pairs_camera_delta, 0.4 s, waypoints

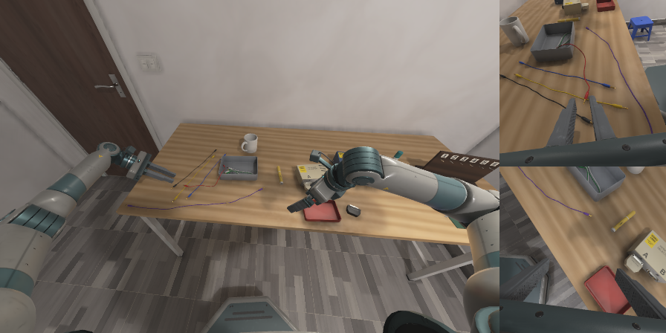R 193 109 600, -22 43 88, 73 -52 44, 128. L -374 54 800, 76 42 50, 8 71 -70, 25. Base. Camera 673, 0 -70 -71

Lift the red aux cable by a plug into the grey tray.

R: position x=+0 y=+0 z=+0 rotation rx=+0.0 ry=-0.1 rz=+0.0 | L: position x=+44 y=+25 z=+21 rotation rx=+0.1 ry=+7.2 rz=+8.3 | base forward=+0 left=+0 turn_left=+0.0
